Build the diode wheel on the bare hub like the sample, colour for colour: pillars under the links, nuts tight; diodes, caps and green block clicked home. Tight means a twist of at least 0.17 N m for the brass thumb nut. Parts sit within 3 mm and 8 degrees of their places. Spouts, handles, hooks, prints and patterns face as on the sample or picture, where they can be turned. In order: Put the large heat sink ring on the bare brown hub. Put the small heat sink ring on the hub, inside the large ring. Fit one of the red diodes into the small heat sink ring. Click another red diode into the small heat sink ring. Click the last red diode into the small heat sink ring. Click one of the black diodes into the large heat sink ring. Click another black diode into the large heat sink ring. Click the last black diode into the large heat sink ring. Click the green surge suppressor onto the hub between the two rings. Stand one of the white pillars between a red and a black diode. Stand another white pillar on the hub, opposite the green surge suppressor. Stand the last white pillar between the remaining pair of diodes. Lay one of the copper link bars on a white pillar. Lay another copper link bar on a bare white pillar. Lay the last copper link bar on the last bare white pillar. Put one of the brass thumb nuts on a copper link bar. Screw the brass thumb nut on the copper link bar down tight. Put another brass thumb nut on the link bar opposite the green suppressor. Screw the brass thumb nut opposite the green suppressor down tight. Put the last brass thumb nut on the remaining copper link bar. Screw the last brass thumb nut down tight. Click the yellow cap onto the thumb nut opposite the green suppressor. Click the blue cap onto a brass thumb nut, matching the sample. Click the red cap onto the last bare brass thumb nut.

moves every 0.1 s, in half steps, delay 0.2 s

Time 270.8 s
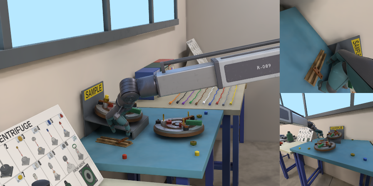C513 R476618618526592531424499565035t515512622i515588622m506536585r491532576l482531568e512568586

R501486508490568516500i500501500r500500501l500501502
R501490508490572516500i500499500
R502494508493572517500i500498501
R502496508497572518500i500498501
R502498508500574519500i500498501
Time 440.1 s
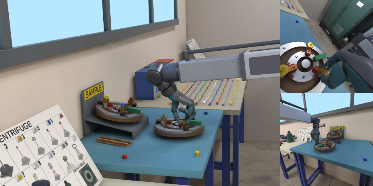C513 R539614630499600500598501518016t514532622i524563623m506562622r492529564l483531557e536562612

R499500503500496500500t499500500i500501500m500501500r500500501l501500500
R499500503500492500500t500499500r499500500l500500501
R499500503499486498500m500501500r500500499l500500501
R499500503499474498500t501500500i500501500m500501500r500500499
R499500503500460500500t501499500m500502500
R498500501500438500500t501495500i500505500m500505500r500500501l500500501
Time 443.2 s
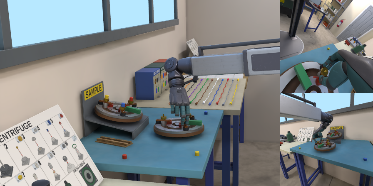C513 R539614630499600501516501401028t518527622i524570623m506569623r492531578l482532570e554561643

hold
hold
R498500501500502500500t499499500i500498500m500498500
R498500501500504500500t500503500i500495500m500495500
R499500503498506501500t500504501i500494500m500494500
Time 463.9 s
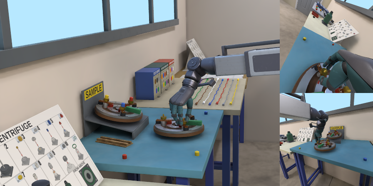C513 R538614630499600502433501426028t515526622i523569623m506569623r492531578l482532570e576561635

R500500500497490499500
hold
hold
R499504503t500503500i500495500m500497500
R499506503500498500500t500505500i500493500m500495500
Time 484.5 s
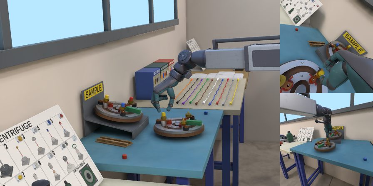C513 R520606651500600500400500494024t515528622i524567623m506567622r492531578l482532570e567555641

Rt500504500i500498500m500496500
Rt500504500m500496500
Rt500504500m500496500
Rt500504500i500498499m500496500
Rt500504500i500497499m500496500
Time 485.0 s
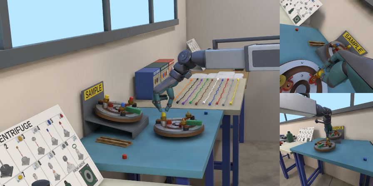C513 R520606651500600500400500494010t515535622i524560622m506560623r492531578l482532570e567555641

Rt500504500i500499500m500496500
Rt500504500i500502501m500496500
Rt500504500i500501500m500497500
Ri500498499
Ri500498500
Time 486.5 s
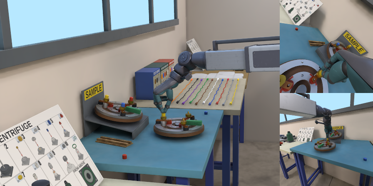C513 R520607651499600500400499494000t515542622i524553621m506553623r492531578l482532570e567556641

Rr500499496l501499496
Rm500496498r500499496
hold
R500520500t500506498i500501500m500498499
R498508501t500497499i500506501m501505500r499500502l500501502
R498500501t499488500i500512502m501512500r499501503
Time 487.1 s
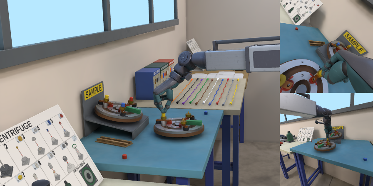C513 R520607651499600500400499494000t516543622i523553621m506552622r492530572l483531564e567556641

R500498500t499485501i500512502m500515501r499502505l500501502
R500496500t499487501r500501503l500501502
Rr500501503l500501502
R498502501t500498500m500501500l500501505
R500506500l500500504
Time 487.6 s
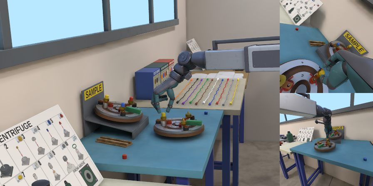C513 R520607651500600500400500494022t515530622i523566623m506566623r491531576l482532566e567556641

R500508500l500500502
R498508501l500500501
R498510501
R500510500
R500510500
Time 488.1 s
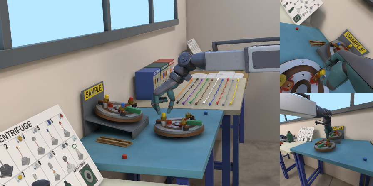C513 R520608651500600500400500494025t515527622i523567623m506567623r491532578l482532570e567557641

hold
R498504501
hold
hold
hold
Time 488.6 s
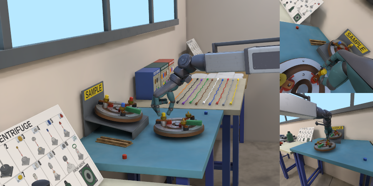C513 R520610651500600500400500494025t515528622i523567623m506567623r491532578l482532570e567558641

Rt500504500i500495500m500496500
Rt500505500i500493499m500494500
Rt500505500m500494500
Rt500505500i500496499m500494500
Rt500505500m500494500
Rt500499500m500494500
Ri500502500m500499499
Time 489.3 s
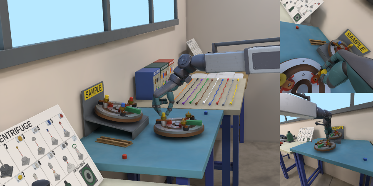C513 R520610650500600500400500494012t515533622i523560622m506560623r491532578l482532570e567558641

Rt501507498m500497498r500499499
Rt501512496i499500500m500495497r500499496l501499497
Rt501508498i500500501m500496498
Rt500506498r500499496l502499496
R498498501r500499496l501499496
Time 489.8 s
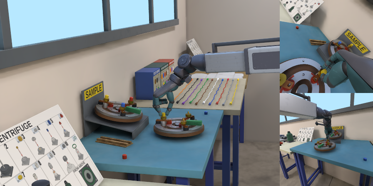C513 R520610651500600500400500494010t515534622i523561622m506558623r491531578l482532569e567558641

R498496501r500499496
Rr500499496l501500497
Rt501507498i500499500m500495498r500499496
Rt501509497m500494498r500499496l501500497
Rt501510496i499498499r500499496l501500497
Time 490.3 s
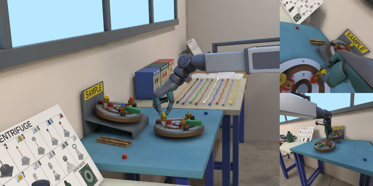C513 R520610651500600500400500494010t515534622i524561623m506558623r492529571l483531562e567558641

Rt501512496i499497499m499493497r500499496
Rt501513495r500500496l500500498
Rt501514495m499492496r500500496
Rl500501499
Rt500507498i500499500m500496499r500500499
Rt500499500i500499500m500501500r500500502l500500501
Ri500501500r500500502
Rt500499500m500501500
Ri500502500m500501500
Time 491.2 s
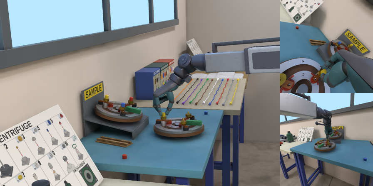C513 R520610651500600500400500494009t515534622i523560622m506558623r492528566l483531557e567558641

R500500500t500499500i500502500m500502500l501500500
Rt500495499i500505500m500505500l501500501
Ri500507501m500508500r500500503l500500505
Rt500496500r500500505l500499506
Rr500501503l499501508
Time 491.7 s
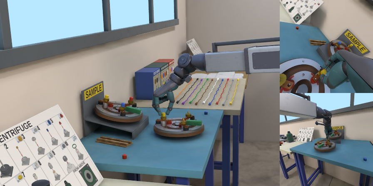C513 R520610650500600500400500494018t515530622i523564622m506562623r492528568l483531559e567558641

R500496500i501500500r500501503
R501490502i501499500r500501503l500501504
R505484509r499501503
R514478518500502500500r499501503l500501502
R528476533500506500500l500501502
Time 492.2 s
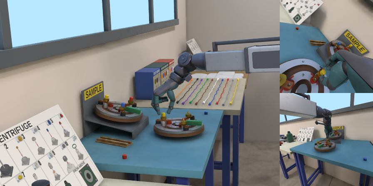C513 R520609651500600500400500494026t515527622i524568623m506568623r492529574l482531567e567557641

R541482548500508500500r500501502l500501502
R556490564500510500500l500501502
R568496579500512500500
R575498587500514500500
R577500589499514498500
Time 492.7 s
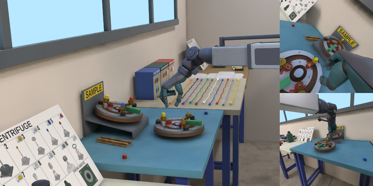C513 R530604661499600500400499499026t515527622i524568623m506568623r491531578l482532570e576553648

R577502589501514497500
R577502589502514499500
R577504589502514499500
R576508587499514498500
R575514587499514498500
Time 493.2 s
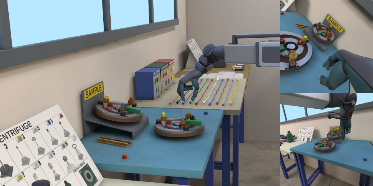C513 R553604688499600500401499514026t515527622i524568623m506568623r491531578l481532570e593553666

R574524585502514499500
R565534576502512499500
R550542557501508497500
R531544538501506497500
R515542520
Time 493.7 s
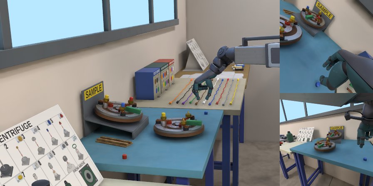C513 R571609709499600499403499525026t515527622i524568623m506568623r491531578l481532570e610557684

R508534510
R501524502
R497514499
R497508499
hold
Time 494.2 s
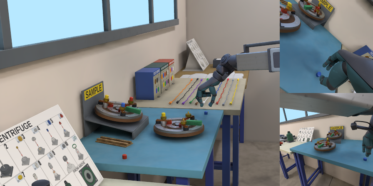C513 R576619715500600500404500528026t515527622i524568623m506568623r491531578l481532570e614566688

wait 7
R497500499
hold
hold
hold
R497508499500502500500
R497518499
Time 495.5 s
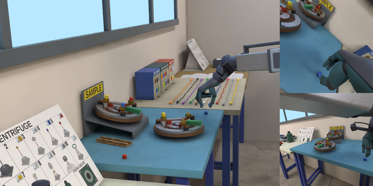C513 R576620715500600500404500528026t515527622i524568623m506568623r491531578l481532570e613567688

R497524499
R497528499
R497526499
R498522501
R498516501
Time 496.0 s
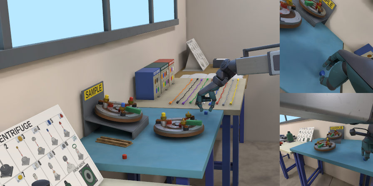C513 R576626715500600500404500528026t515527622i524568623m506568623r491531578l481532570e613571688

R500508500
hold
R498502501
hold
R497502499
Rt500502500i500497500m500498500
Rt500505500i500494500m500494500
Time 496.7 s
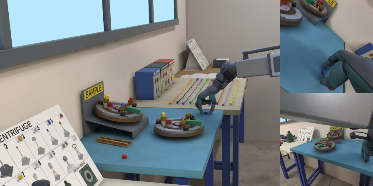C513 R576628715500600500404500528025t515527622i524568623m506567623r491531578l481532570e613574688

Ri500493499
Rt500505500i500494499m500494500
Rt500505500i500496499m500494500
R498502501t500505500m500494500
Rt500505500m500494500
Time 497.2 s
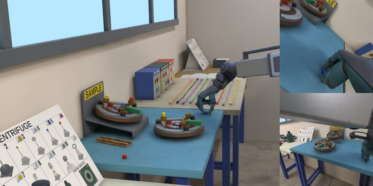C513 R576628715500600500404500528014t515531622i524560622m506560623r491531578l481532570e613574688

Rt500501499i500501500m500499499
hold
hold
hold
hold
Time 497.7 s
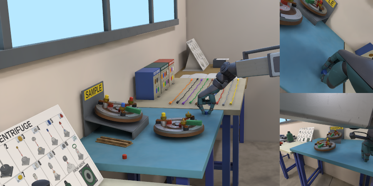C513 R576628715500600500404500528012t515532622i524559622m506558623r491531578l481532570e613574688

Rt500505499i499504501m500498499r500500499l501500500
Rt501510497i499501500m500495498r500499497l501499498
Rt501515495i499497499m500493497r500499496l502499496
Rm500492497r500499496
Rt500511496m500492496r500499496l502500496
R497500499r500499496l501499496
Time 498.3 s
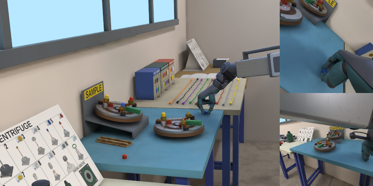C513 R576629715500600500404500528009t516535621i523561622m506558623r491531576l482532568e613574688

R497498499i499496499r500499496l501499496
R498494501r500499496l501499496
R498488501r500499496l501500496
R497480499r500499496
R496470495r500499496l500500498
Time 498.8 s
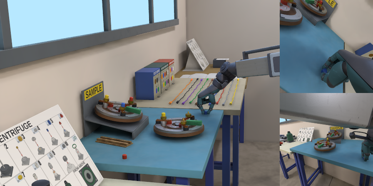C513 R576628715500600500404500528008t516536621i523561622m507557622r492529571l483530562e613574688

R493456485
R488444475r500500497l500501499
R478442452
R468444433
R459454412r500501497
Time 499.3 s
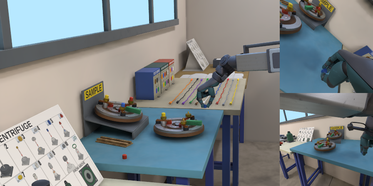C513 R575620713500600500404500528008t516536621i523560622m507557622r492528567l483530558e612565685

R453464400
R451476394
R449482395
R448488393
R450492390
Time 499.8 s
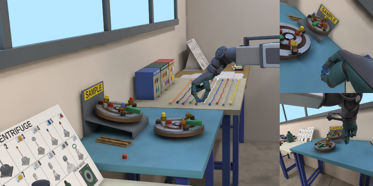C513 R565607690500600500404500529008t516536621i523560622m507557622r492529565l483531556e605555662

R450496390
R450500392
R448500393
R449500395
R457502407
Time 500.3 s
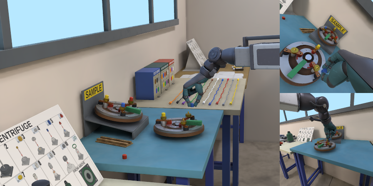C513 R551604657500600500404500529008t516536621i523560622m507557622r492529564l483531556e596553635

R465502425
R474504445
R481508460t499510496m499493497
R486512477
R492512488
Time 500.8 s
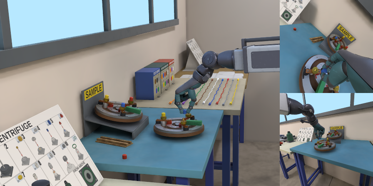C513 R541605634500600500404500529008t516536621i523560622m507557622r492529564l483531556e588553615

R496510495
hold
hold
hold
hold
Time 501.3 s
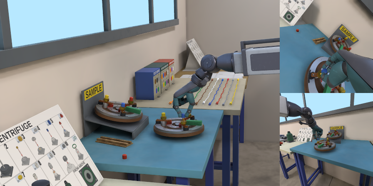C513 R539607630500600500404500528008t515536621i523560622m506557622r492529564l483531556e587555612

hold
hold
hold
R499502503
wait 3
R503504503499500503500
R503506503499500504500
R503508503t499509497
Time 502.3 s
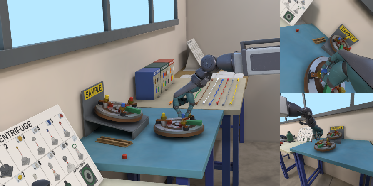C513 R539608630500600500404500528008t515536621i523560622m506557622r492529564l483531556e587555612

R501508502
R498508501498500501500
R498506501
R498506501
R498506501
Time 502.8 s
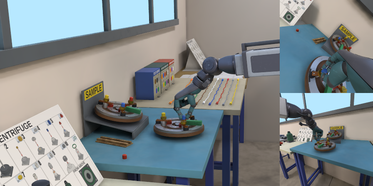C513 R540609630498600499404498528008t515536621i523560622m506557622r492529564l483531556e589557613

R498506501
hold
R501502502
hold
hold
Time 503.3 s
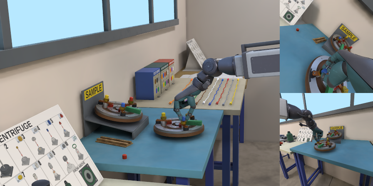C513 R539611630498600499404498528008t515536621i523560622m506557622r492529564l483531556e589558613

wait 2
Rt500505499i500498500m500496499r500500499
Rt500499500i500499500m500501500r500500501l501500500
Ri500501500r499500500l499500500
R498502501r500500499l499500500
Rt500499500i500501500m500501500r500500499l500500501
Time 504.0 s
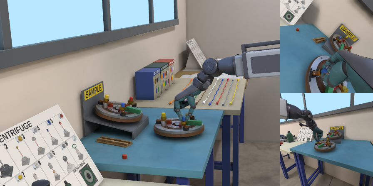C513 R540611630498600499404498528009t515535621i523561622m506558623r492529565l483531556e589558613

Rt500499500i500501500m500501500l501500500
Rt500495500i500504500m500505500
Rt500496500m500504500
Rt500496500i500503500m500505500r500500503l500500502
Ri500502500m500504500l500500508
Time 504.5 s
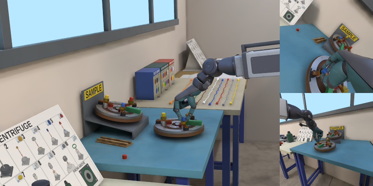C513 R540611630498600499404498528014t515533621i523563622m506561623r492529565l483531556e589558613

R498498501r499501509l500500510
R498496501l500499508
R498490501501500497500t500499501l500501506
R498484501r500501503l500502505
R496482501501500497500r500501502
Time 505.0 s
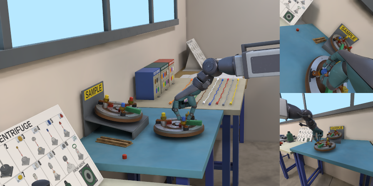C513 R539610630498600499404498528023t515529621i523567622m506567623r492529573l483531565e589558613

R496484501i500500501r500501502
R498490501l500500502
hold
Rl500500501
hold
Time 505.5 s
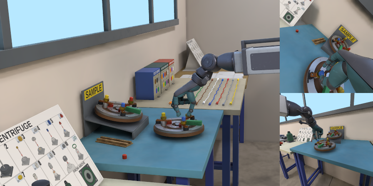C513 R539606630499600500404499528024t515528622i523567623m506567623r492531578l482532570e588554612

hold
Rt500504500i500494499m500497500
Rt500506500i500492499m500495500
Rt500506500
Rt500505500m500495500
Rt500505499i500497499m500495500
Rt500505500i500496499m500495500
